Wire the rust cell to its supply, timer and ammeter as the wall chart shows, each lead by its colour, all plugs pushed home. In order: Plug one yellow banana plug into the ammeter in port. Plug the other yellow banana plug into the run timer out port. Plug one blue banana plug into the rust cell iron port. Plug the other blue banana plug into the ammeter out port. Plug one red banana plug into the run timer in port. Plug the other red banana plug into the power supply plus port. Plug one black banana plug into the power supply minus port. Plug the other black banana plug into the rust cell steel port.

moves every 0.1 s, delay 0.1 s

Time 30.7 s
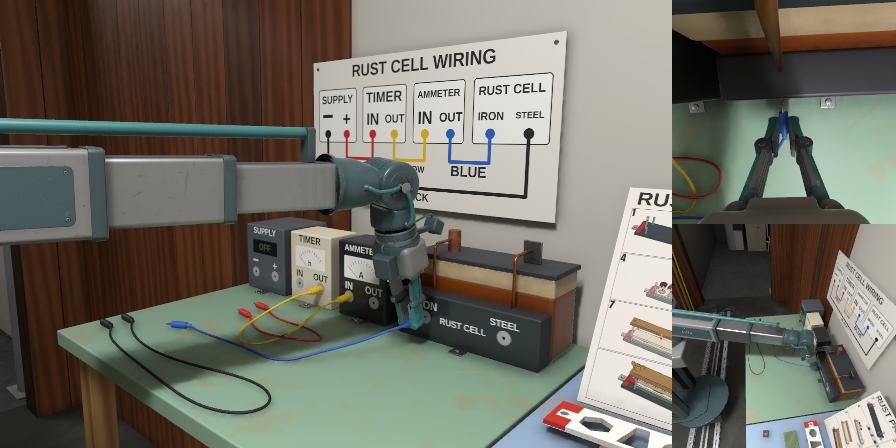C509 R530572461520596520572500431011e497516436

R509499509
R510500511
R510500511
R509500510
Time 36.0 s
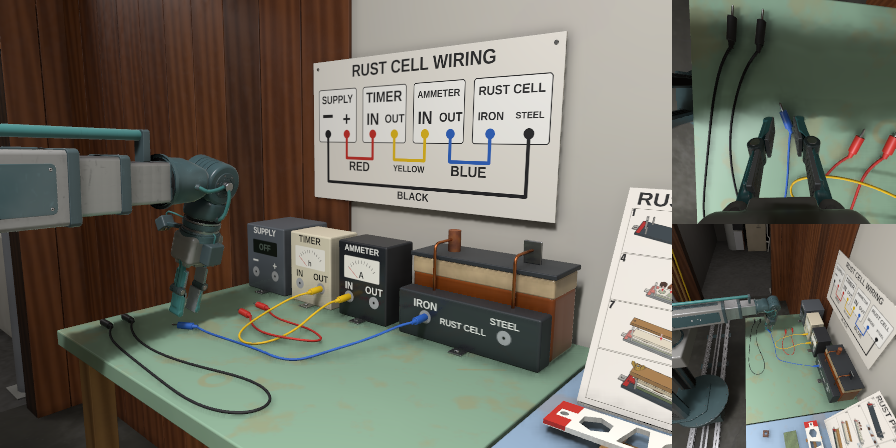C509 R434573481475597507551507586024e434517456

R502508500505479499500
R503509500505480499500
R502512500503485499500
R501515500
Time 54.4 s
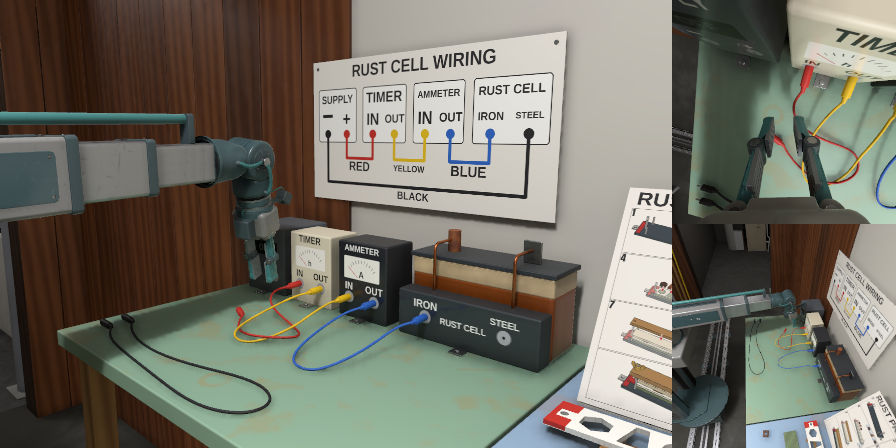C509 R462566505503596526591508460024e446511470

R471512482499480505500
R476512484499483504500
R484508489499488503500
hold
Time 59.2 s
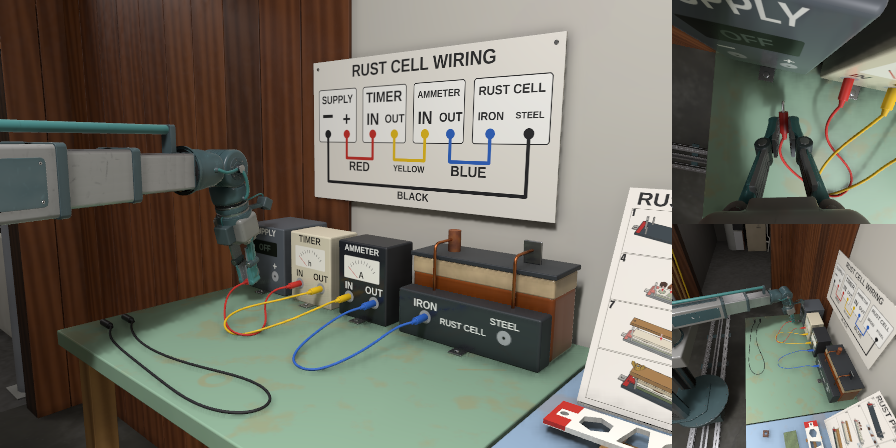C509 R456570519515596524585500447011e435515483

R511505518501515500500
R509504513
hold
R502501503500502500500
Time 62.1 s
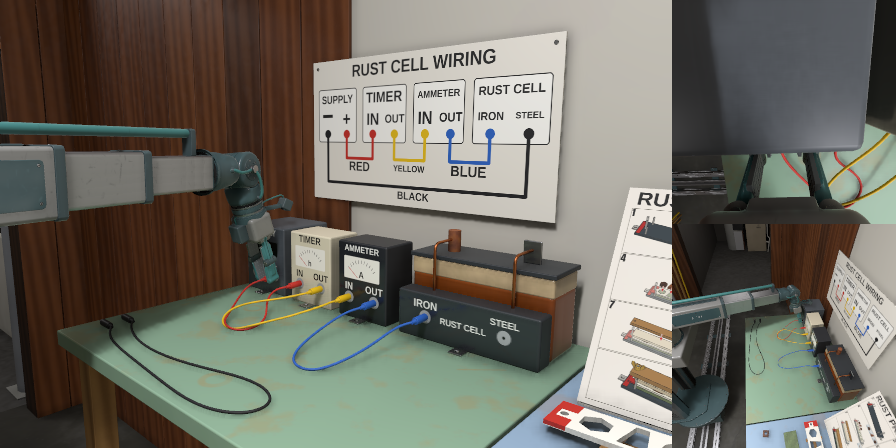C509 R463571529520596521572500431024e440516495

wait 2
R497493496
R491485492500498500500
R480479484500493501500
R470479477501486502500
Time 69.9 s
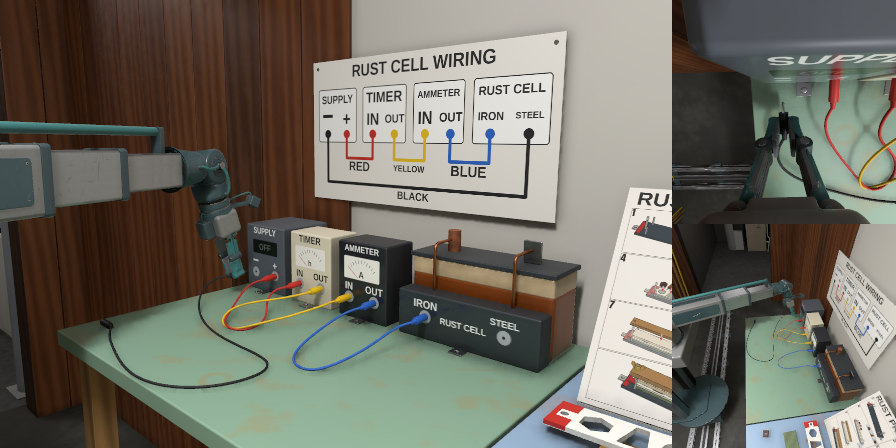C509 R446571535520596520573500431011e425515500

hold
hold
hold
R502500502
R505500505
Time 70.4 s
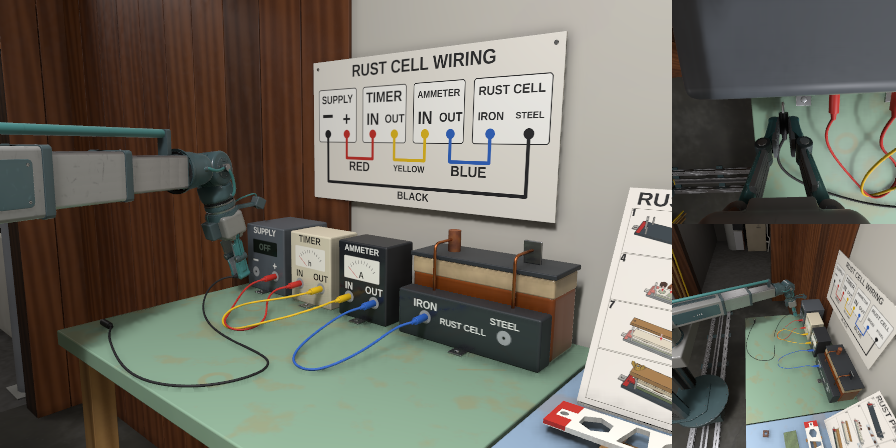C509 R448571536520596520572500431011e427516502

R507500508
R508500509
R509500509
R509500509
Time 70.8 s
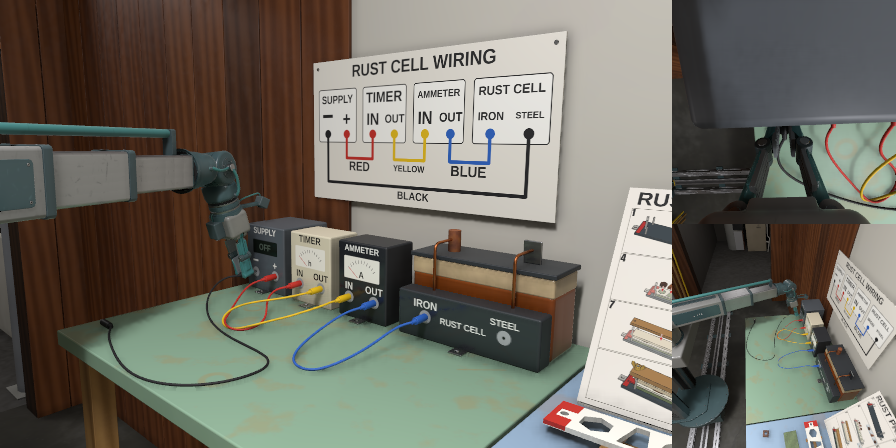C509 R450571539520596520572500431011e428516504

R510500510
R510500511501500500500
R508500509
hold
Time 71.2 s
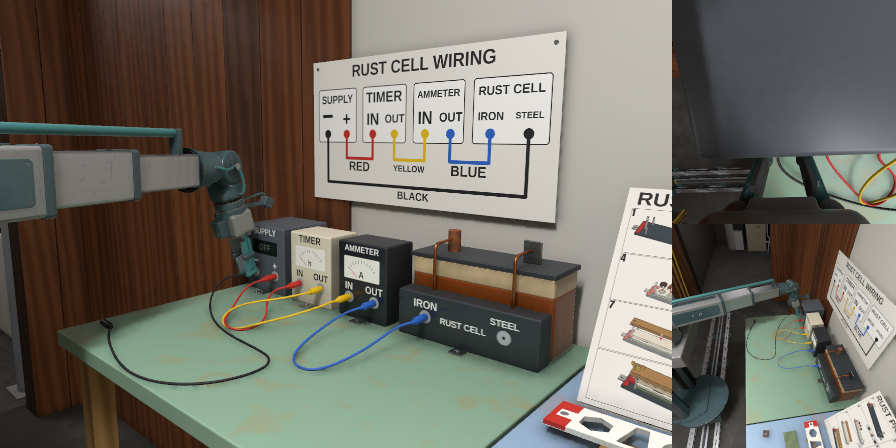C509 R452571540519596519572500431011e431516506

R502501503
R498501498
R497501498
hold
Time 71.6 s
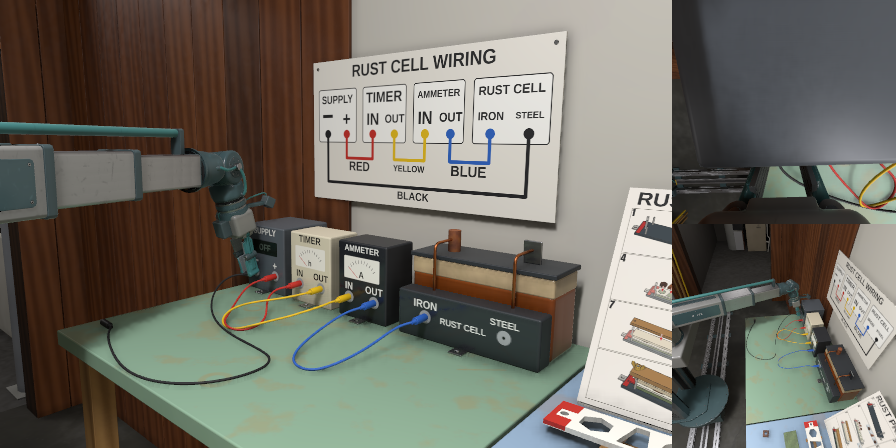C509 R452571541519596520572500431011e431516507

R498500498
hold
hold
R498500498499500500513
hold
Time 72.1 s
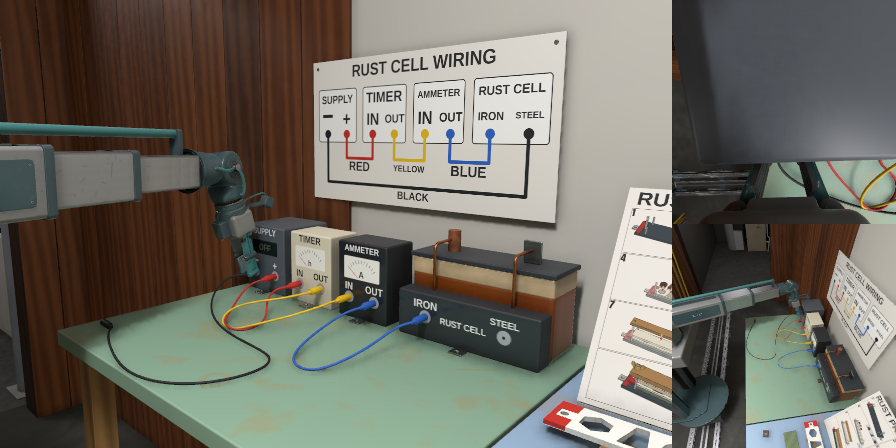C509 R452571541520596521572500431011e431516506

R498500498
hold
hold
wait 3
R496492496
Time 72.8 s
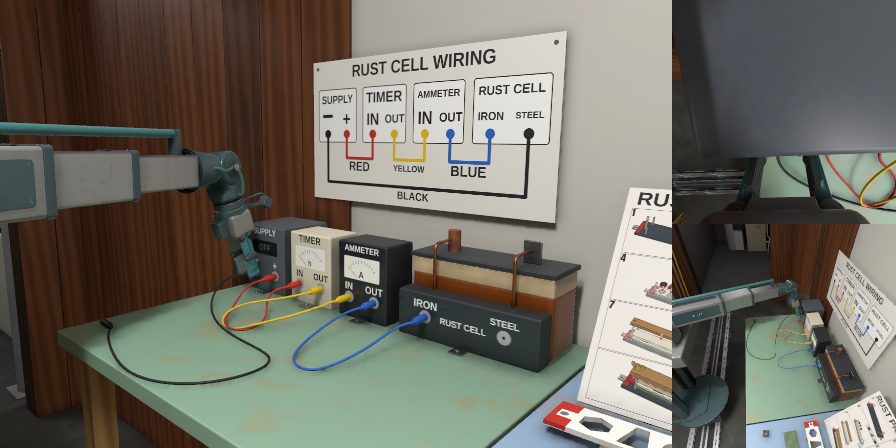C509 R452571540520596520572500431024e430516506

R491485490500498501500
R481479479501492501500
R471478469501485502500
R463484461502480503500
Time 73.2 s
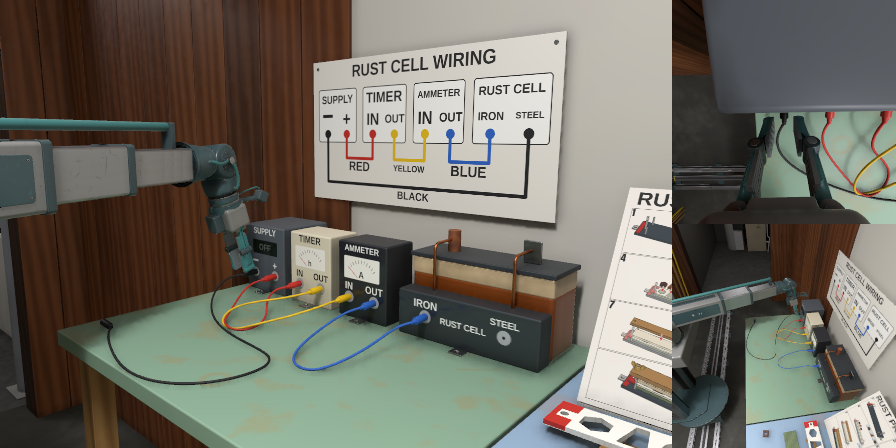C509 R448567537518596521575500434024e429513503

R458490456501476504500
R455495453501475504500
R454499452500474504500
R454501451500474504500
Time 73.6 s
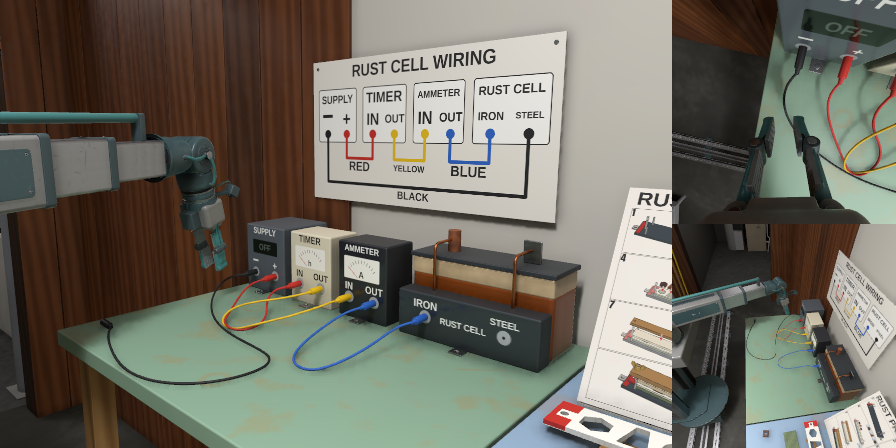C509 R435564523509596526589504455024e421509487

R454502451500474504500
R454502451499474504500
R454502451499475504500
R454504450498475504500
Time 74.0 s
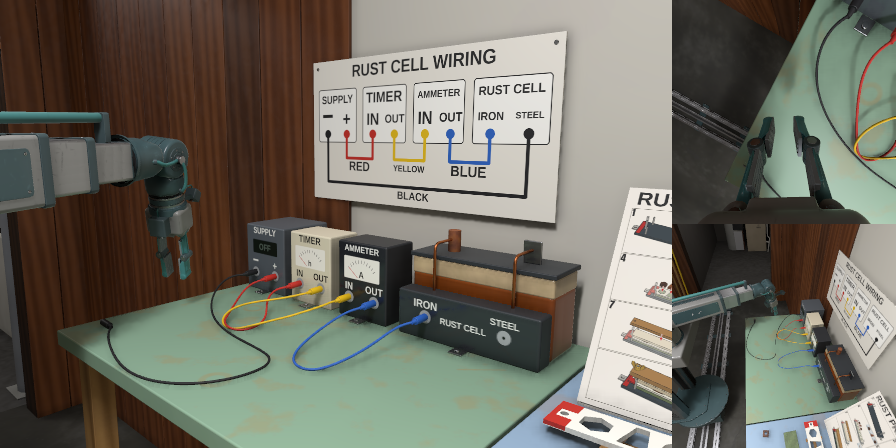C509 R420564507497596527598508482024e413510471

R454506451498475504500
R455509452498475503500
R459511456498476503500
R466512462498480502500
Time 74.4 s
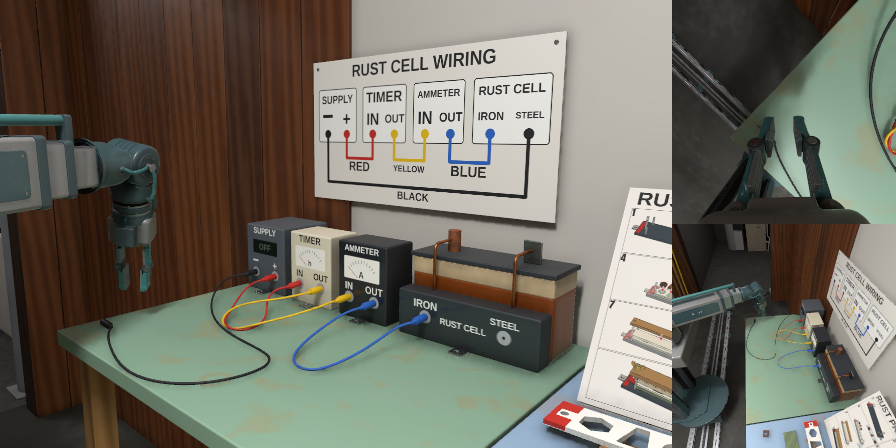C509 R405566492487596523599511509024e405511457

R473512471498484502500
R483508482498490501500
R491505490
hold
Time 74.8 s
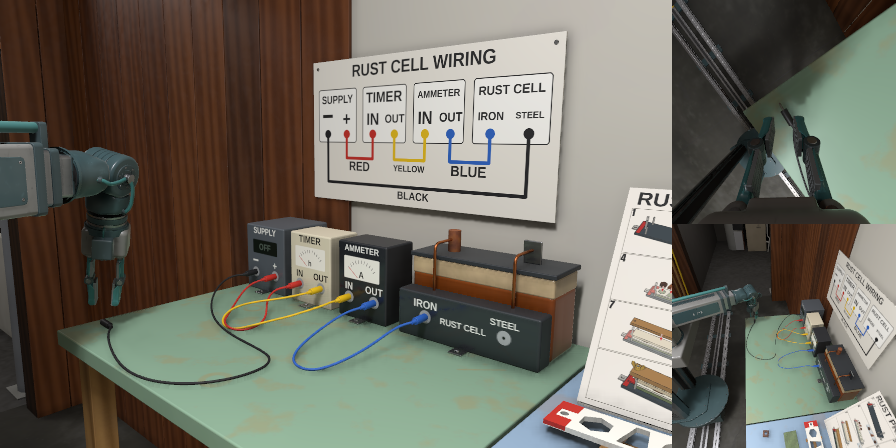C509 R397569483482597519596513525024e399514449

hold
R500500500
hold
R501500501500499500500
R501503500502493499500
R502506500503486498500
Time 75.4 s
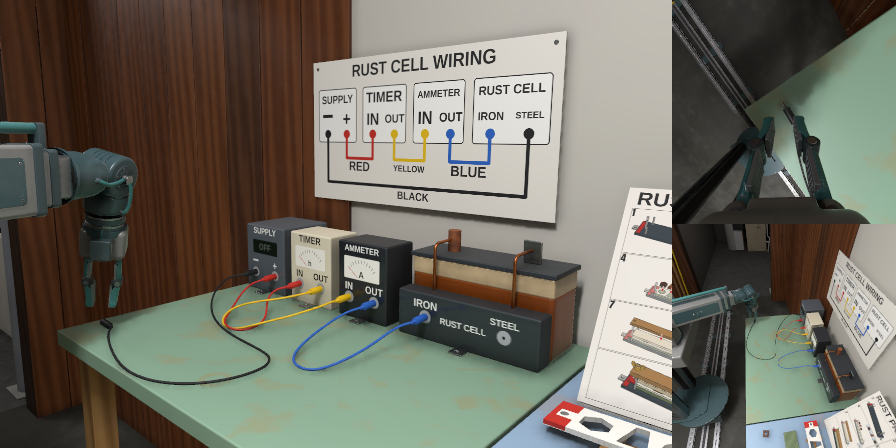C509 R397570483482597518596513526024e399514449

R502509500504481496500
R502510500504479496500
R502510500504478495500
R503510500505478495500
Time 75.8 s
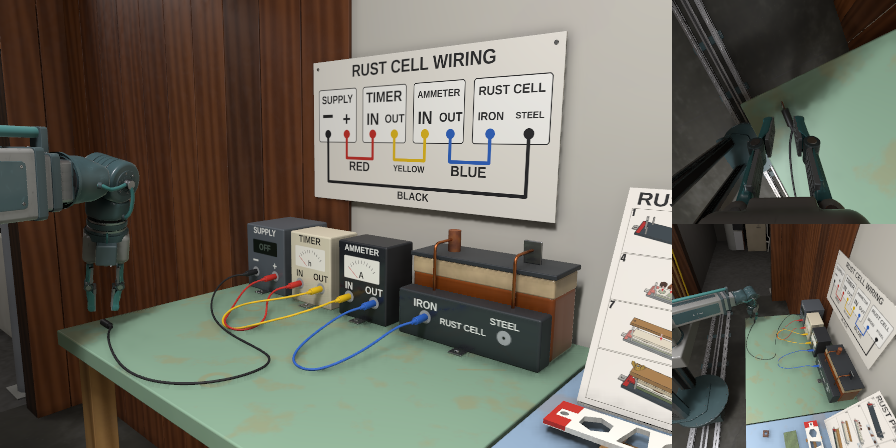C509 R397572483482597518590509543024e399516449

R503510500505478495500
R503511500504479496500
R501514499503485497500
R501516500
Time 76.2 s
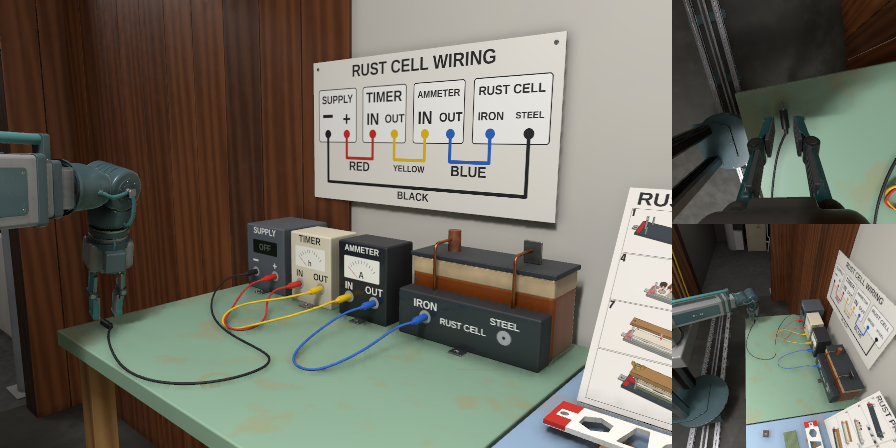C509 R398575483482597519577502563024e400519449

R500513500
hold
hold
hold
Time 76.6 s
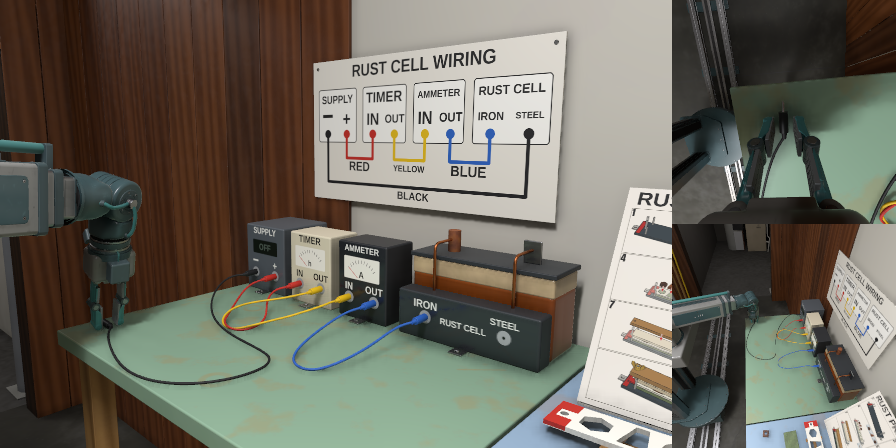C509 R398579483482597519572500569024e400522449

hold
R500500500500500500476
hold
hold
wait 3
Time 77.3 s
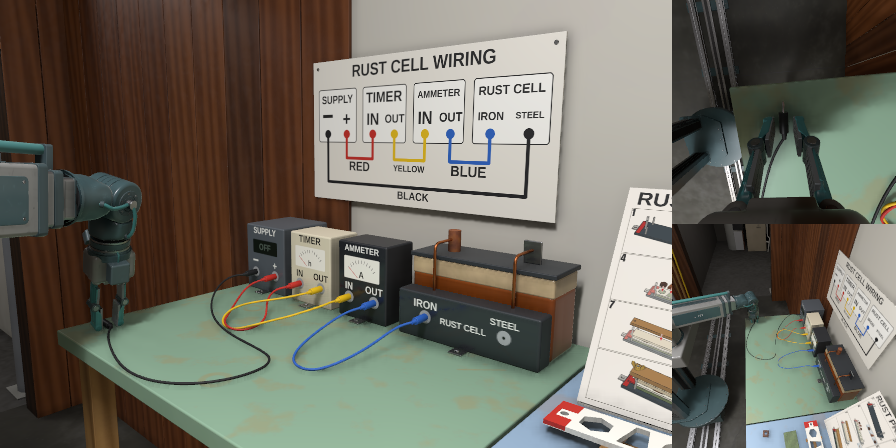C509 R398580483482597519572500569021e400522449

hold
hold
hold
hold
R504491500500501500500
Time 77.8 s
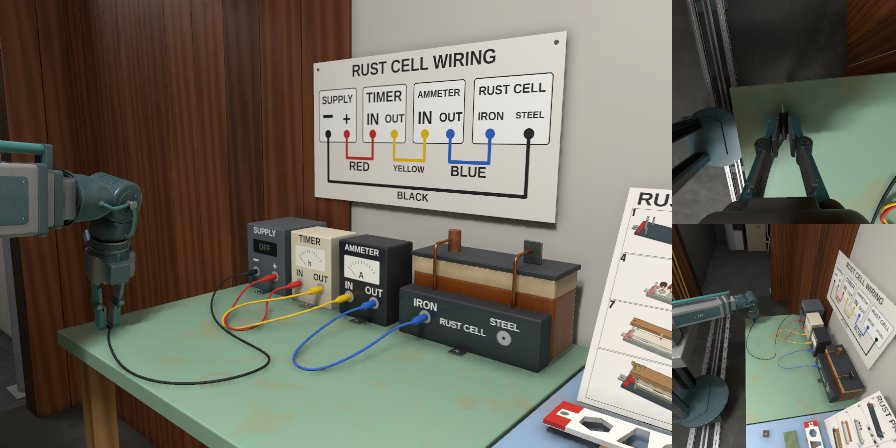C509 R398580483482597519572500569011e400522449

R509480500500504500500
R519466500500508500500
R529457499500513500500
R543455500500517500500
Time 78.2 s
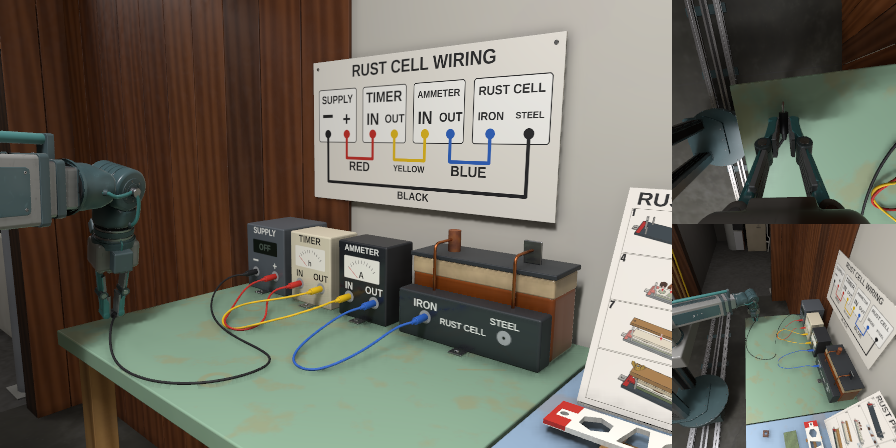C509 R402573483483597520576500565011e401518448

R555458500500519500500
R566467500500521500500
R572476499500521500500
R576485499500521500500
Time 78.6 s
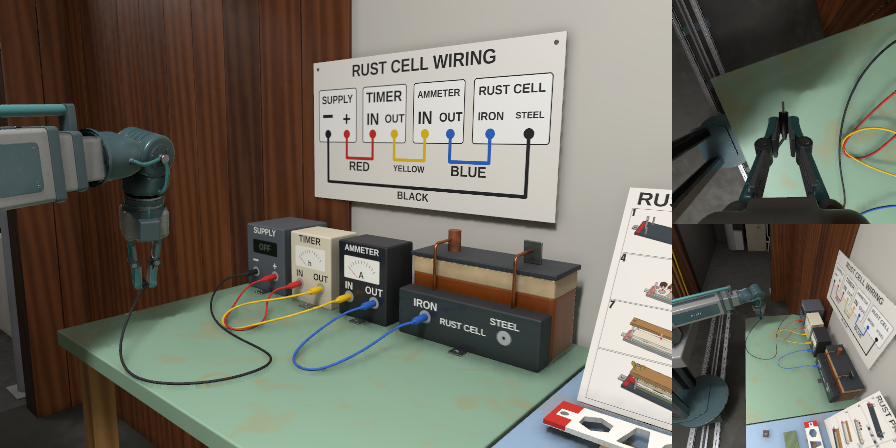C509 R419560483487596523588500548011e412508448

R578492498500521500500
R578497495500521500500
R578499492501521500500
R577501487501521499500
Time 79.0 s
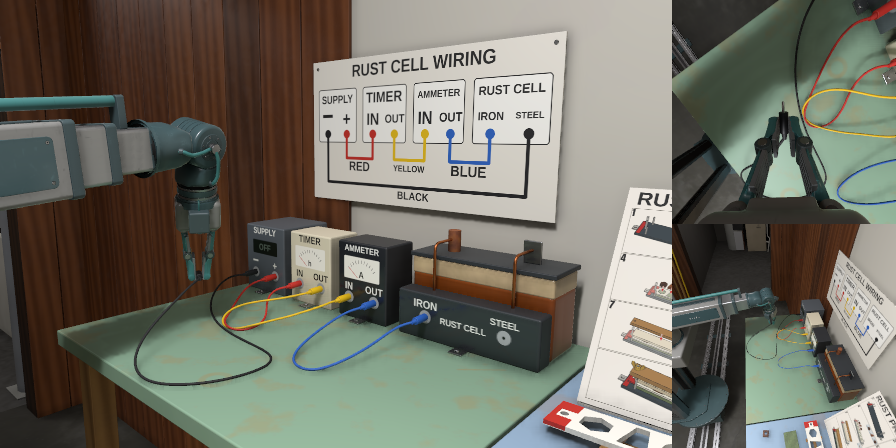C509 R443557481492596525596501527011e430504447

R576502483500521499500
R575504478500521499500
R573505474500521499500
R572506470500521499500
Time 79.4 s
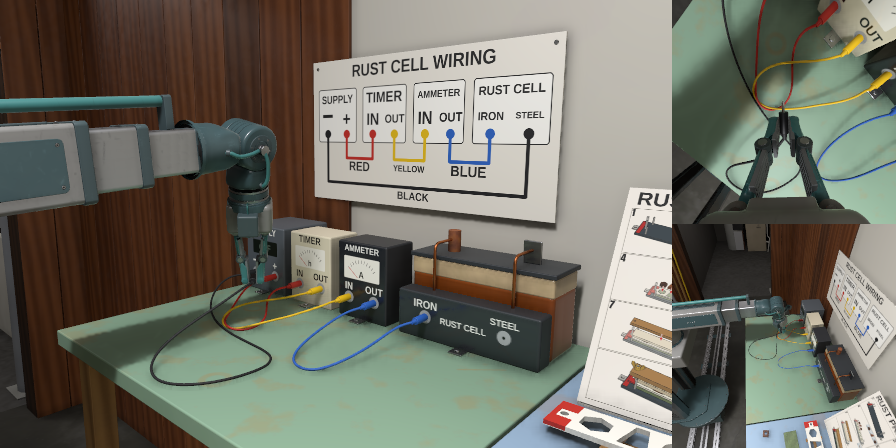C509 R467558476498596527600500504011e448505444

R570506466500521500500
R569506464500521500500
R568506463500521500500
R568507462500521499500
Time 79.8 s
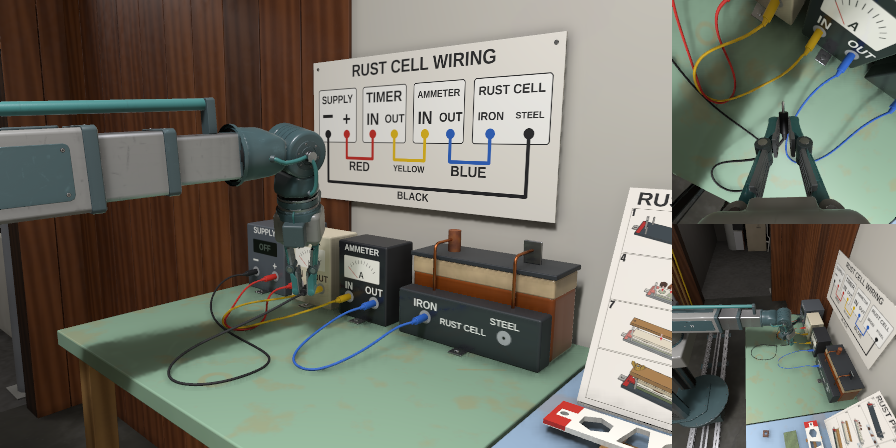C509 R490560465504596527598501481011e465506436

R568507462500521499500
R568507462500521499500
R568507462500521499500
R568507462500521499500
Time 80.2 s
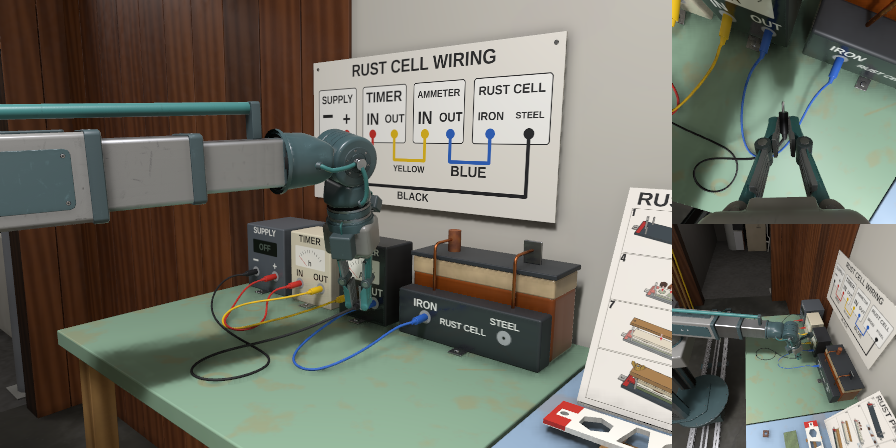C509 R511562453511596526591501459011e481508427

R568508462500521500500
R568508463500521500500
R568510465500520500500
R565512471500515499500
